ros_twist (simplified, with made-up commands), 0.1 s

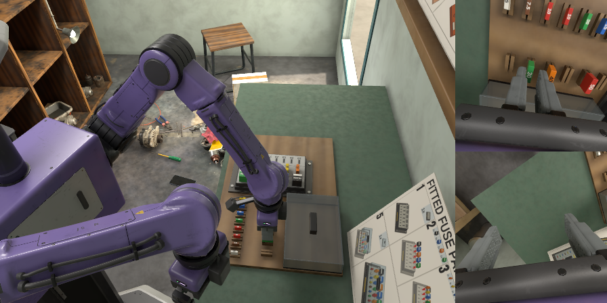R 489 2 293, 0 0 -100, 0 100 0, 94. L 475 294 64, 0 1 -100, -37 93 1, 18. Base. Camera 701 -223 905, -39 61 -69, 88 47 -7

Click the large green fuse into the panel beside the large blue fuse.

right_twist: {linear: {x: 0.000, y: 0.000, z: 0.000}, angular: {x: 0.00, y: 0.00, z: 0.00}}
right_gripper: {position: 0.094}
left_twist: {linear: {x: -0.004, y: 0.005, z: -0.031}, angular: {x: 0.00, y: 0.00, z: 0.00}}
left_gripper: {position: 0.018}
cmd_vel: {linear: {x: 0.000, y: 0.000}, angular: {z: 0.00}}
